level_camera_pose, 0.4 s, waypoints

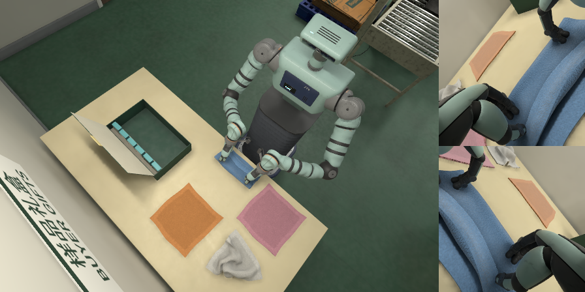R 128 1237 494, 6 99 10, -56 12 -82, 27, tips 13 20 104, 18 59 105, 3 59 105. L 253 1238 376, 10 99 7, 79 -12 60, 17, tips 13 -25 104, 17 -54 105, 4 -55 105. Base. Camera 1257, 7 91 41, 100 -7 0
R532809373506599510444512418027t500500500i500500500m500500500 L563809344510599507579488560017t500500500i500500500m500500500 B500500500

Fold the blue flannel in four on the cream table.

R533810374505600508444509418048t500489499i500512500m500511500 L565810345508600506579490560042t500515500i500486501m500488501
